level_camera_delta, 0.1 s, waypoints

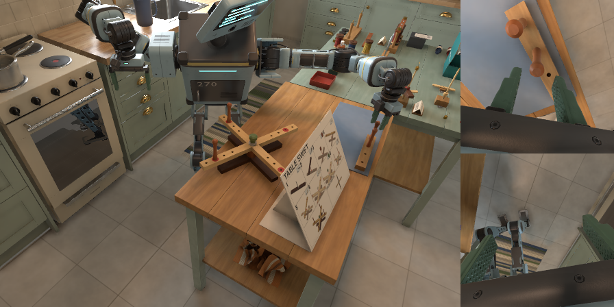R -356 595 1038, 0 100 0, -100 0 -6, 110. L 634 729 1021, 1 100 0, 35 0 -94, 40. Base. Camera 1661, 2 67 75, 100 -3 0

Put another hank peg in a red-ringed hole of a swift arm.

R500500500 L500524501 B500500500
